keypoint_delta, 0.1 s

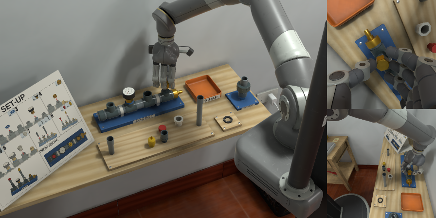R -6 1289 1531, -2 99 -10, -16 -10 -98, 24, tips 0 -22 175, 30 17 177, 0 25 179, -30 17 177. Base. Camera 1395, -1 68 73, 100 1 0

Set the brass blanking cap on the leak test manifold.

R500505500497499485502502515t500506499i500500500m500490497r500501500 B500500500
